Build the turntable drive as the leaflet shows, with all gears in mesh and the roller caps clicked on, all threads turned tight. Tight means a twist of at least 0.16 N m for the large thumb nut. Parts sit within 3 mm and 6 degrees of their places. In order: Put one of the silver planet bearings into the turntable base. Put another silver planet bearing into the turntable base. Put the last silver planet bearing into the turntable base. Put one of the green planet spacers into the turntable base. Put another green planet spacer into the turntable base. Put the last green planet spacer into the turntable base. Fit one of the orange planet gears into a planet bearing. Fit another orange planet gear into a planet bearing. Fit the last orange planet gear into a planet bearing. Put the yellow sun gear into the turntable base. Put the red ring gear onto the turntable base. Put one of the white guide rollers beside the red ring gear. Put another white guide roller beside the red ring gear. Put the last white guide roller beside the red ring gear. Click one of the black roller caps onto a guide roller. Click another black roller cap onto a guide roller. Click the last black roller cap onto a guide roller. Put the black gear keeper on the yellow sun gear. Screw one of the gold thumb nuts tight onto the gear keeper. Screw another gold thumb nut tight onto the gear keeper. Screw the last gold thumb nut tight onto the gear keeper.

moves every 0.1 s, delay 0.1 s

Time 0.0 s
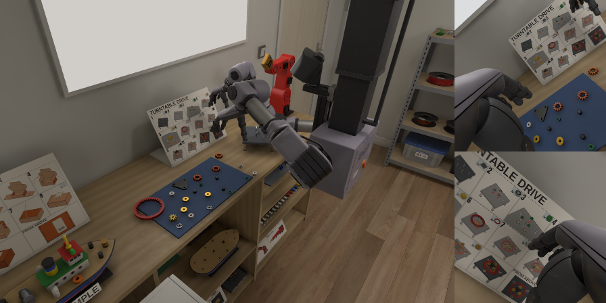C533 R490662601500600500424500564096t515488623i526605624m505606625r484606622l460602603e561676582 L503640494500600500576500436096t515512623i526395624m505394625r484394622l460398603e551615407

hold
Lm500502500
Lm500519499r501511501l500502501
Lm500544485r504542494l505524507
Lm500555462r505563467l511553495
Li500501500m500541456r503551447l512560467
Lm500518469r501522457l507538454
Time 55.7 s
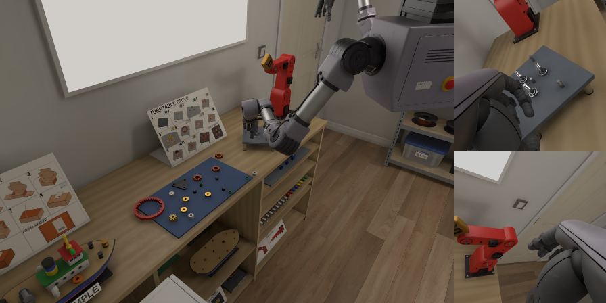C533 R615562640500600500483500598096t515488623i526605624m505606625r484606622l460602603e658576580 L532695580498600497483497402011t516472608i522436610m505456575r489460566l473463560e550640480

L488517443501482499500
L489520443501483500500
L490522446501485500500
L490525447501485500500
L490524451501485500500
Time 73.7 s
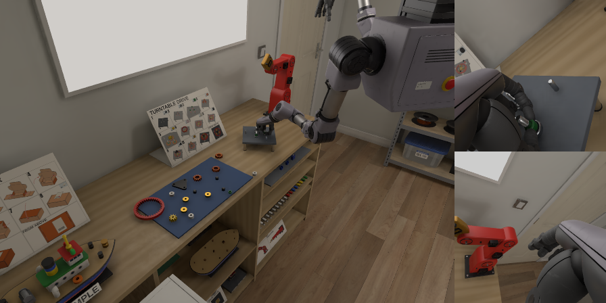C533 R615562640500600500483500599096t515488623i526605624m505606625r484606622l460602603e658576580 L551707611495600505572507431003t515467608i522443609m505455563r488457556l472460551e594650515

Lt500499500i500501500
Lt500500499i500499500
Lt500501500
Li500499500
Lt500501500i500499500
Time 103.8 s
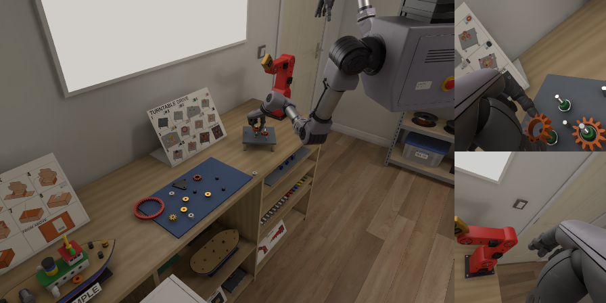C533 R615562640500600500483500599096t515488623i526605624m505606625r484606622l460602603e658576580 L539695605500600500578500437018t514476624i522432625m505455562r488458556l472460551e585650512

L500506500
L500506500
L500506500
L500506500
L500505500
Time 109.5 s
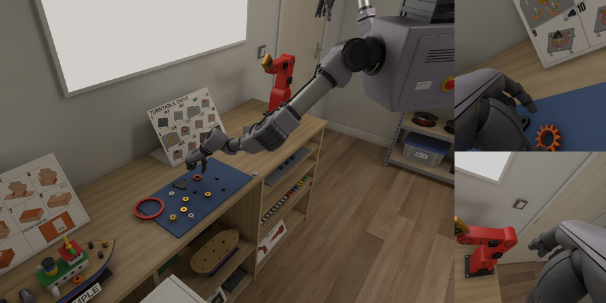C533 R615562640500600500483500599096t515488623i526605624m505606625r484606622l460602603e658576580 L463708528500600500596500473030t515484624i523422626m505457574r489460566l473462559e534623465

L501500501
hold
L501503499
L502510499
L502515499
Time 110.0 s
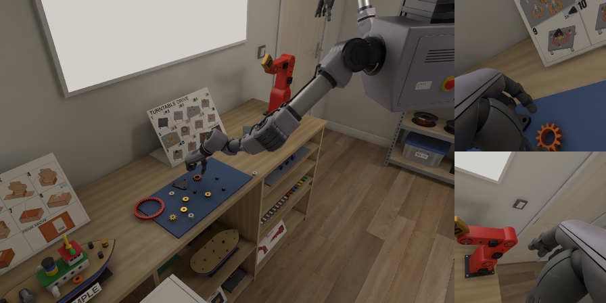C533 R615562640500600500483500599096t515488623i526605624m505606625r484606622l460602603e658576580 L463710528500600500596500473030t515484624i523422626m505457574r489460566l473462559e535624465

L502516500
L500513500t500499500i500501500
L500510500
L500507500t500496500i500504500
L500504500t500495500i500506500
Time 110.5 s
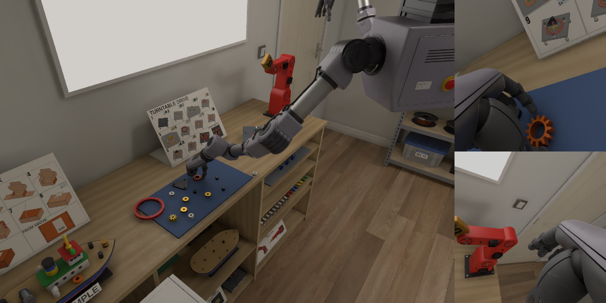C533 R615562640500600500483500599096t515488623i526605624m505606625r484606622l460602603e658576580 L464716528500600500596500473029t515483624i523423626m505457574r489460566l473462559e539630470

L500502500i500506500
Lt500496500i500506500
Lt500496500i500506500
Lt499500500i500503500
Lt500495499i499507498m500500499r500500499l500500499
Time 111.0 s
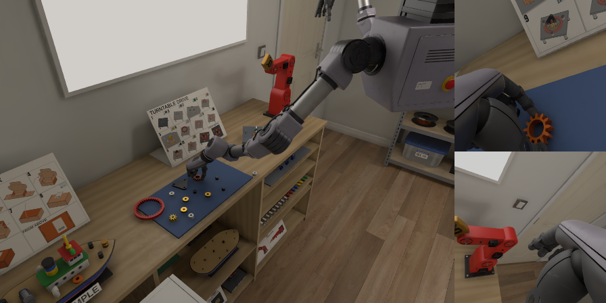C533 R615562640500600500483500599096t515488623i526605624m505606625r484606622l460602603e658576580 L464717528500600500596500473021t515479625i522430626m505457574r489460566l473462559e539631470

Lt501489497i499512496m500500497r500500497l500500497
Lt502484497i499514496
Lt502485497m500500497r500500497
Lt502485497i499513496m500500497r500500497l500500498
L500494500i499514496m500500497l500500498
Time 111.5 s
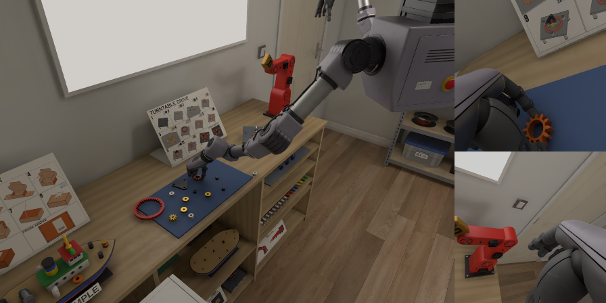C533 R615562640500600500483500599096t515488623i526605624m505606625r484606622l460602603e658576580 L464717528500600500596500473018t514477624i522432625m505457571r489460562l473462557e539631470

L500484500t503485497m500500497r500500497l500500498
L502475504500503500500m500500497r500499497l500499498
L509470512500507500500
L520473524500514499500m500500497r500499498l500499498
L530480535500522499500
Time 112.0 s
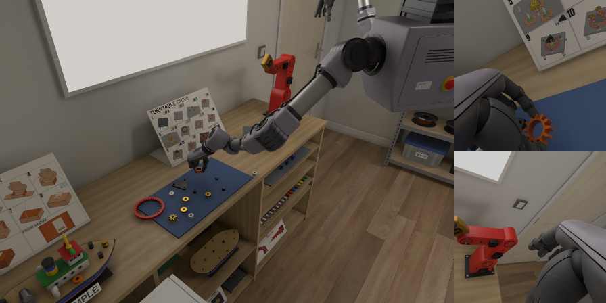C533 R615562640500600500483500598096t515488623i526605624m505606625r484606622l460602603e658576580 L467706532499600500594501466018t514477624i522433625m505456566r488459558l473461553e534624464

L536485543500526499500
L537487545500527500500i499515496m500499498r500499499l500499498
L536486546500528500500
L537486546500529499500
L538486546501529499500
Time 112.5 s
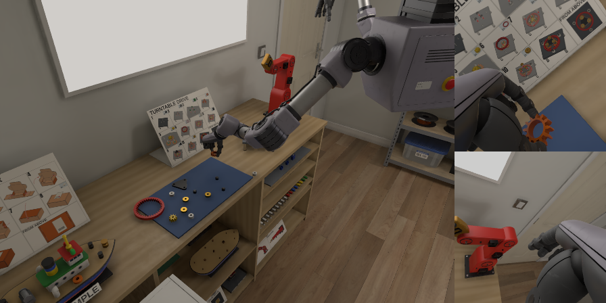C533 R615562640500600500483500599096t515488623i526605624m505606625r484606622l460602603e658576580 L486698555499600499567500425018t514477624i522433626m505455563r488458556l472460551e534623465

L537487545501528499500
L538488546500528499500
L538488548500529500500
L539490548500530500500
L537493546500529500500
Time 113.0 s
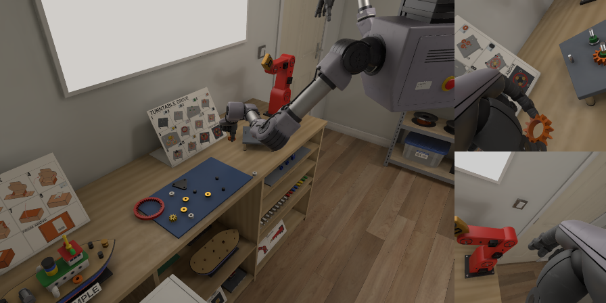C533 R615562640500600500483500599096t515488623i526605624m505606625r484606622l460602603e658576580 L507692580499600500520500402019t514477624i522433626m505455563r488458556l472460551e539632478

L537495546500528500500
L539496547500529500500
L538497547500529500500
L538499548500530500500
L536500545500527500500
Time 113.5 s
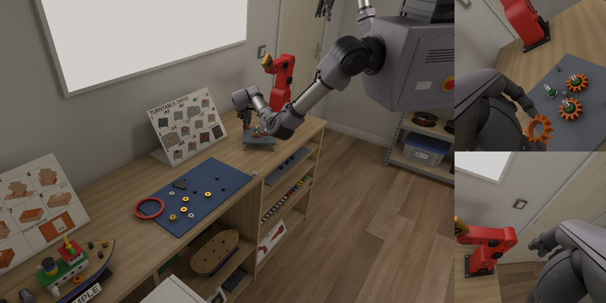C533 R615562640500600500483500599096t515488623i526605624m505606625r484606622l460602603e658576580 L527690605500600500467500406019t514477624i522433626m505455563r488458556l472460551e550639506

L533501539500524500500
L523505528499518500500
L514512517500511500500
L505513506500504500500t504485497r500499499
L502508500500501500500
